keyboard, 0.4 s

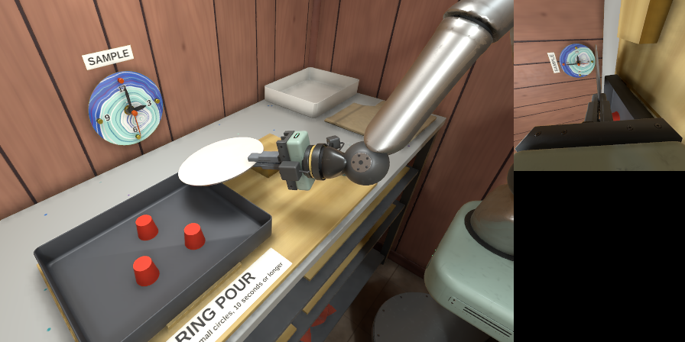R -11 358 508, -86 26 44, 24 97 -10, 2. Camera 490, -1 61 80, 100 2 0

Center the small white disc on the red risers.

> a45 r8 s50 q16 l1 x2
